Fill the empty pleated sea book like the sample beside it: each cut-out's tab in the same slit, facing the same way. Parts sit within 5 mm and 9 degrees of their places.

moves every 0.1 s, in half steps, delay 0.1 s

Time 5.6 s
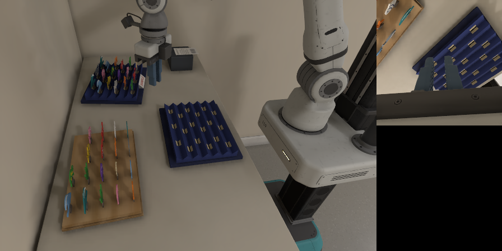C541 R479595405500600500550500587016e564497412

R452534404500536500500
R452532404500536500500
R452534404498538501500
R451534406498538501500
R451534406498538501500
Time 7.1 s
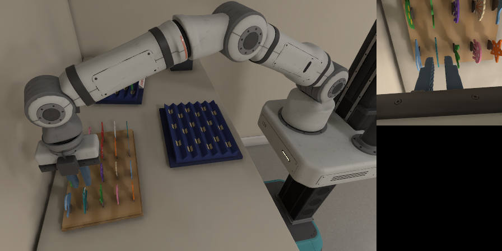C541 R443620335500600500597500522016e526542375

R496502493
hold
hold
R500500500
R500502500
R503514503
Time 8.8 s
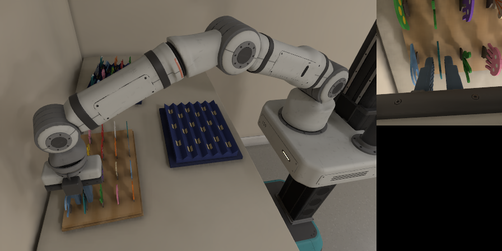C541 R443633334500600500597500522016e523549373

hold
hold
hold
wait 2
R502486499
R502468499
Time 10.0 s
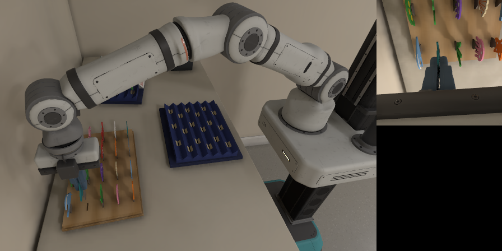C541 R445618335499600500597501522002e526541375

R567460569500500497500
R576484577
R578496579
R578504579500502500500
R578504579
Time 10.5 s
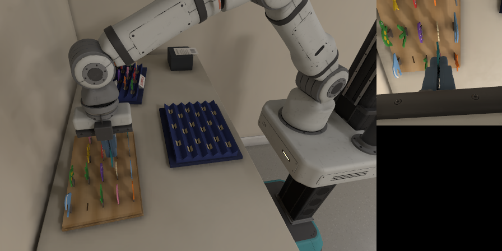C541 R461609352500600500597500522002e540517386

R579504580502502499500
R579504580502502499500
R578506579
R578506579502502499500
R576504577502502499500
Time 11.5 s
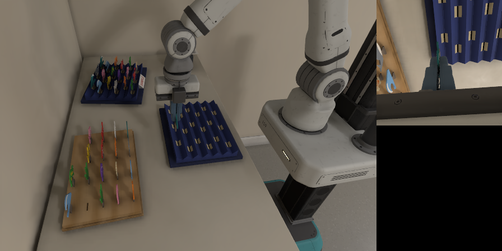C541 R497612389500600500598500519002e567496406

R500500500
hold
R500502500
R503516503
R505536503
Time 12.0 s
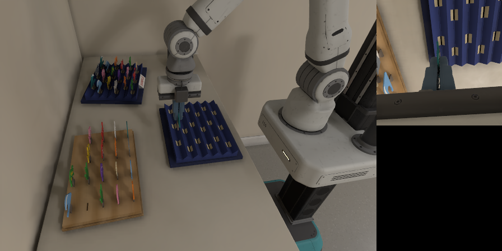C541 R498612390500600501598500519002e568495406

R507558505499502498500
R505572503
R503564503
R501546502
R500528500500500503500
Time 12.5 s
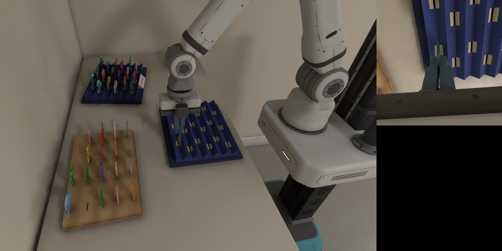C541 R499627391501600500598499519002e560499404

R500520500
R500518500
R500516500
R502510499
R502502499
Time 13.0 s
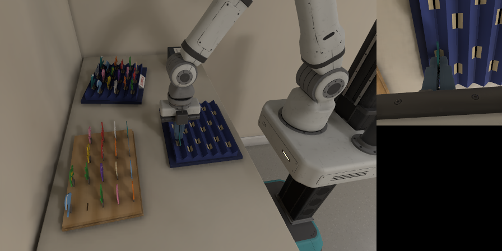C541 R499632391500600500598500518002e556502403

hold
hold
R500500500499500498514
hold
hold
hold
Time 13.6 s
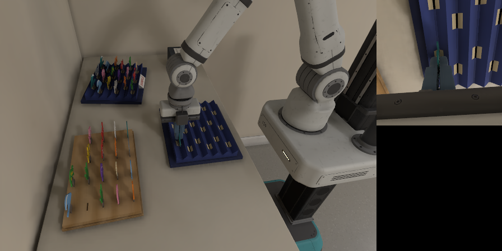C541 R499632391500600500598500519002e556502403

hold
hold
hold
hold
R500496500
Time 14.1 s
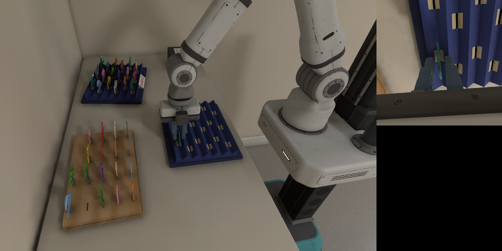C541 R499632391500600500598500519016e556502403

R500480500
R499462498
R492442496
R479436494
R448448484
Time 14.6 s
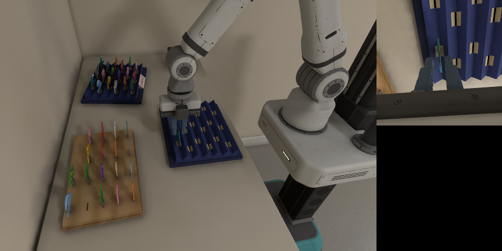C541 R499625391500600500598500519016e560499404

R422472474
R402496466500498500500
R398508465500496500500
R400514466500494500500
R404516468500494500500
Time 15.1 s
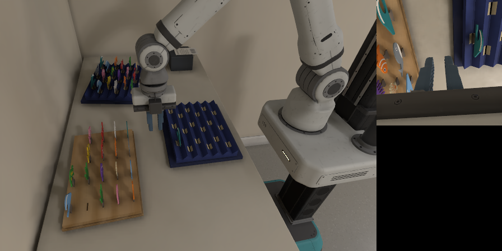C541 R479619384501600500598500520016e551505401

R423514475
R446510482
R474504490500500503500
hold
hold
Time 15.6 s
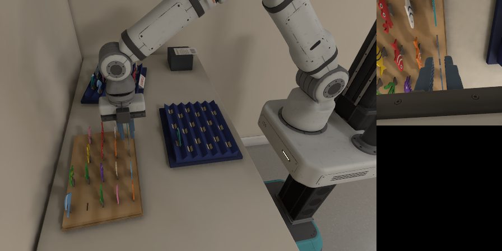C541 R462622378501600500597499523016e538516397

hold
R501512502
R500526500
R500540500
R500544500
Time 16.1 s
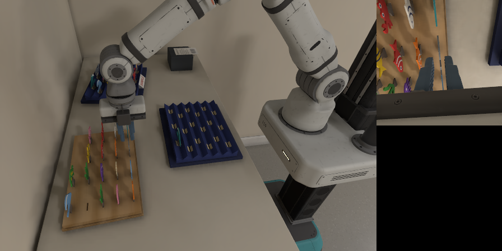C541 R462624378500600500597500523016e538516397

R500538500
R500528500
R500514500
hold
hold
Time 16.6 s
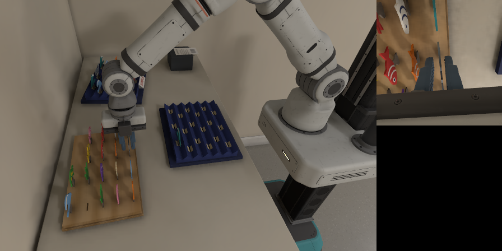C541 R462633378500600500597500522016e534520396

R501498502500500500484
hold
R500500500
R500500500
hold
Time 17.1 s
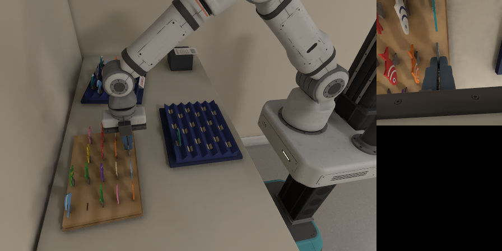C541 R462632378500600500597500522002e534520396

hold
R500486500
R500468500
R501440502
R507420505
R519412520
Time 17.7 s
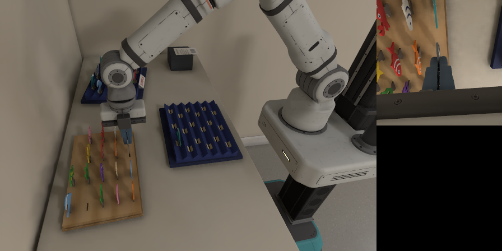C541 R462624379500600500597500523001e537517397

R535418536500496500500
R547442547500480500500
R549468547502458499500
R540488539502430499500
R530496530500410497500
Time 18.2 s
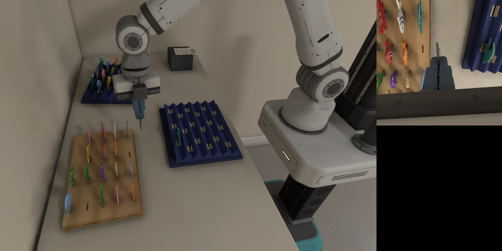C541 R472609388500600500591500541001e549506403

R525500524499400498500
R525502524500398500500
R525502524500398500500
R523502522502398499500
R522502523502398499500
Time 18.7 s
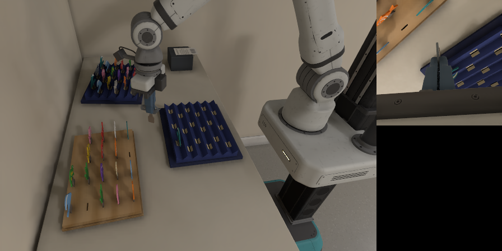C541 R478610395500600500526500596001e555502406

R523502525502398499500
R525502524499398498500
R523502522499398498500
R523502522500398500500
R525502524502398499500
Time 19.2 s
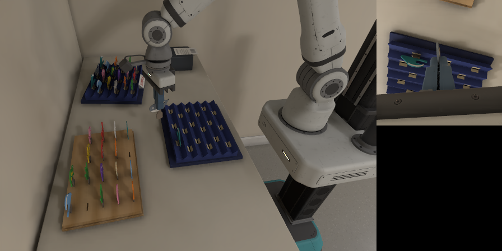C541 R484610400500600500441500581001e559499409

R525504524502398499500
R522502523500398500500
R526502525500400500500
R528502528500406500500
R530504530500434500500
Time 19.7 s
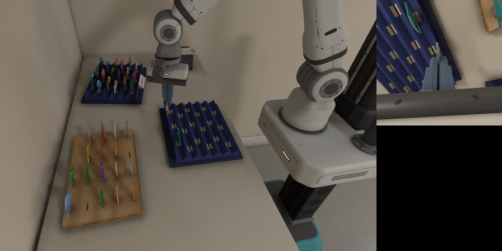C541 R491611407500600500400500505001e563497411

R530504530500466500500
R521502519502488499500
R509500508500496500500
R501500502
hold
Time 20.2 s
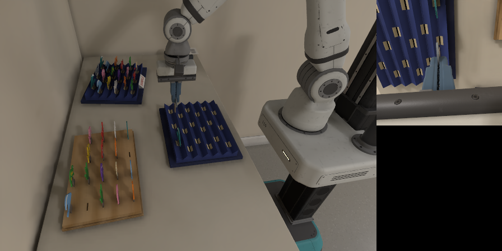C541 R496612411500600500402500481001e567495413

R500502500
R499518498
R497536497
R499558496
R500570497
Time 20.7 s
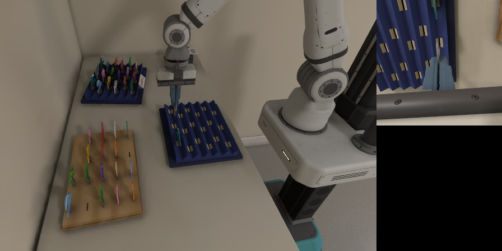C541 R495617411500600500402500482001e565496413

R500564500
R500546500
R500528500500498500500
R500518500
R500516500
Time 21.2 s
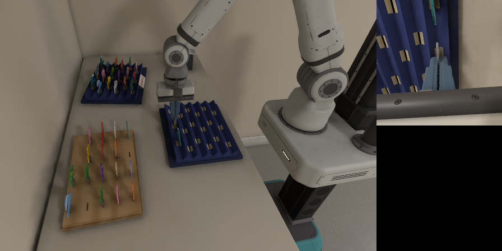C541 R495629411500600500402500481001e556501413

R500516500
hold
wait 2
R500502500500500500515
hold
hold
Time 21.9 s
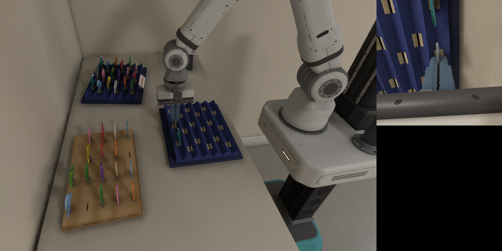C541 R495632411500600500402500481001e554502413

hold
hold
hold
R500488500
R500470500
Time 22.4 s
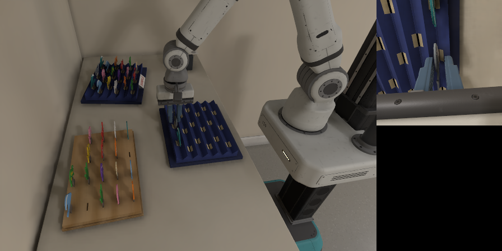C541 R495632411500600500402500481016e554502413

R496450498
R486436496
R463442486
R433460475
R410484466
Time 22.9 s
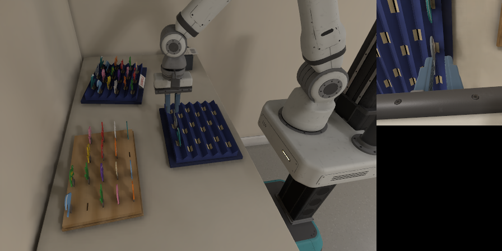C541 R492620410500600500402500481016e559499413

R398504465500498500500
R398514465500496500500
R400516463500494500500
R412514469
R434512477
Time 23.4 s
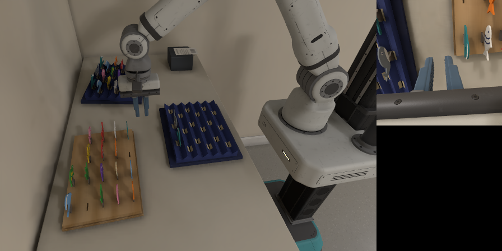C541 R467620401501600500402501478016e543510408

R460506486
hold
R497500500
hold
hold
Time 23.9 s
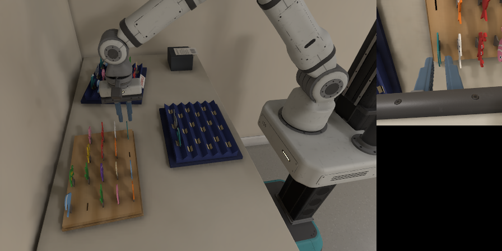C541 R458621397500600500403500478016e536516406

R499512498
R500526497
R500540497
R499544498
R500540500
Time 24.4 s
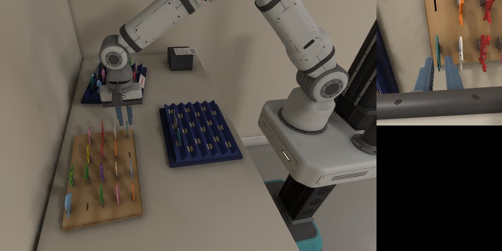C541 R457626397500600500403500478016e534518406

R500530500
R501514502
hold
hold
R500498500500498500484
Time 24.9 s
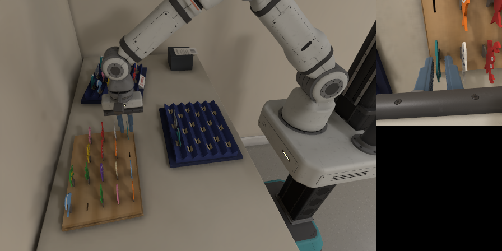C541 R457632397500600500403500478016e532521406

hold
hold
hold
hold
hold
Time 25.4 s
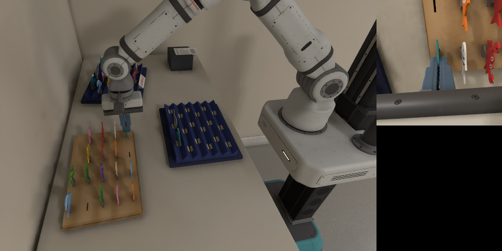C541 R457632397500600500403500477002e532521406

R500486500
R500466500
R504436502
R509416508
R523410525
R541420544500502500500
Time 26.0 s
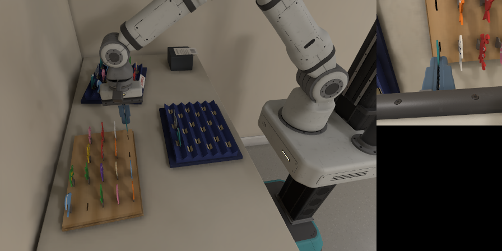C541 R458621398500600500403500477002e537516407

R561446561
R575472576
R580494582502502499500
R581504583502504499500
R580508582500504500500
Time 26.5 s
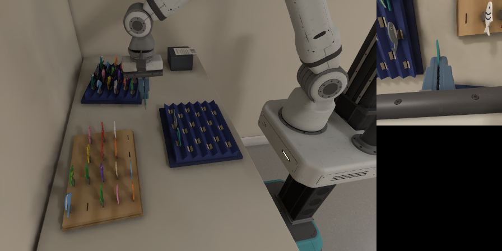C541 R471610411500600500402500478002e552503414

R578510579500504500500
R562508563
R544506544
R521502522
hold
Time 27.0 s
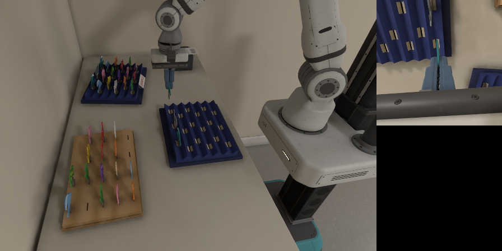C541 R490612431499600500402499481002e563497421

hold
hold
R500500500
R500502500
R500518500
R498536501
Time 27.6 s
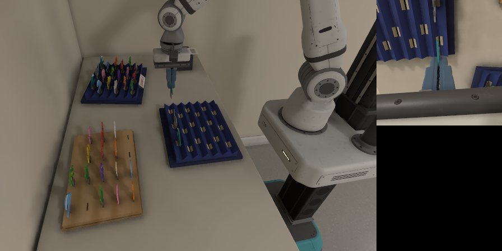C541 R491612432500600500402500481002e563497421

R498560501
R499572498
R499564498
R500544500500500500500
R501528502
